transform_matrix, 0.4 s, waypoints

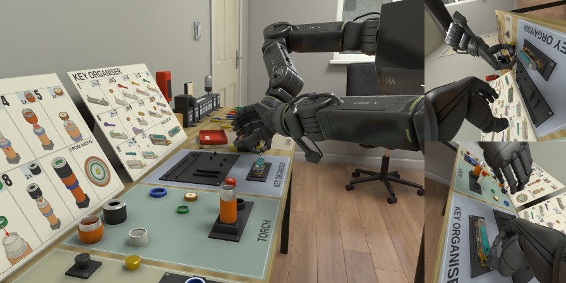R 433 -118 38, 0 0 -100, 91 42 0, 0, tips 15 30 90, 15 46 92, 6 37 59, -8 34 53, -18 33 48. L 509 -9 115, 81 -33 -48, 23 94 -26, 40, tips 13 -13 105, 18 -66 105, 3 -66 105, -10 -67 102, -23 -68 92. Base. Camera 661 693 307, -12 -95 -27, -99 13 -1
right matrix: -0.419 0.908 0.002 0.433 0.908 0.419 0.002 -0.118 0.001 0.003 -1.000 0.038; gripper: 0.000; thumb: 0.015 0.030 0.090; index: 0.015 0.046 0.092; middle: 0.006 0.037 0.059; ring: -0.008 0.034 0.053; little: -0.018 0.033 0.048
left matrix: -0.539 0.233 0.809 0.509 -0.095 0.938 -0.333 -0.009 -0.837 -0.257 -0.484 0.115; gripper: 0.040; thumb: 0.013 -0.013 0.105; index: 0.018 -0.066 0.105; middle: 0.003 -0.066 0.105; ring: -0.010 -0.067 0.102; little: -0.023 -0.068 0.092
base: 0.000 0.000 0.000

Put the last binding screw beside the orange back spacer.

right matrix: -0.322 0.947 0.008 0.433 0.947 0.322 0.008 -0.117 0.005 0.010 -1.000 0.038; thumb: 0.014 0.031 0.090; index: 0.015 0.045 0.091
left matrix: -0.539 0.233 0.809 0.510 -0.096 0.938 -0.334 -0.008 -0.837 -0.257 -0.483 0.115; index: 0.018 -0.066 0.106; ring: -0.010 -0.066 0.102
